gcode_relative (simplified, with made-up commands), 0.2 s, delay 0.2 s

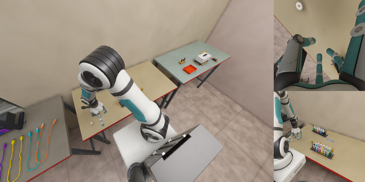R 431 250 98, 0 -1 -100, 14 -99 1, 44, tips 0 -30 147, 112 -37 129, 18 24 146, -17 24 146, -113 -36 129. Base. Camera 3 150 861, 49 -31 -82, -53 -85 0

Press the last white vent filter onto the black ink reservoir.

G91 G1 X-2.0 Y39.8 Z-14.2 A-0.1 B-0.1 C3.0 S43.6
